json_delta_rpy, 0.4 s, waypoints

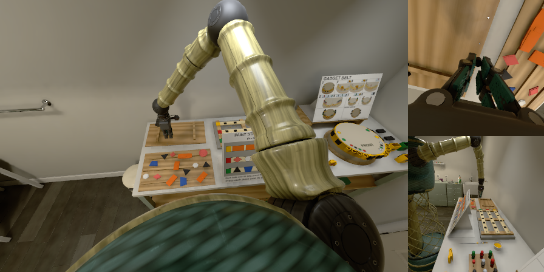R 772 -111 101, 1 1 -100, -93 36 0, 13. Base. Head -27 50. Camera 119 -34 818, 58 -29 -76, -45 -89 0

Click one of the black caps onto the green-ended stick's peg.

{"arm": {"position": {"x": -62.2, "y": -134.4, "z": -2.7}, "rotation": {"roll": -0.2, "pitch": 0.5, "yaw": 0.0}, "grip": 0.00}, "base": {"forward": -0.1, "left": 0.0, "turn_left": 0.0}}
